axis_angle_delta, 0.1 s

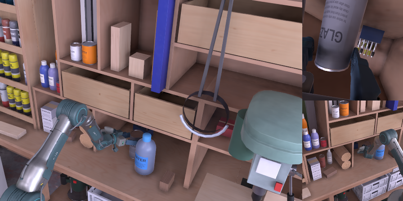R 626 504 135, 88 39 -26, -40 92 0, 90. Camera 184 -864 1204, 32 81 -49, 94 -33 8

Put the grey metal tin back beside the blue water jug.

position: -0.7 0.0 0.1
